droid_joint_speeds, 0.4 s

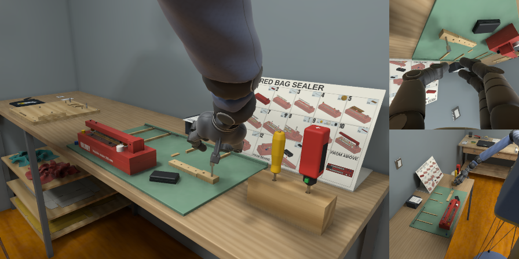R joints 73 71 -113 103 -8 17 -12, 707 -351 137, 38 71 -60, -73 63 28, 21, tips 0 -23 176, 15 21 178, -15 21 178. Torso joints 900. Camera 260 -917 406, 54 79 -30, 82 -57 0

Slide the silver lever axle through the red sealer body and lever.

[-0.29, -0.13, 0.06, -0.24, 0.36, 0.19, 0.21, 0.86, 0.000, 0.000, 0.000, 0.000, 0.000, 0.000, 0.000, 0.000, 0.000, 0.001]
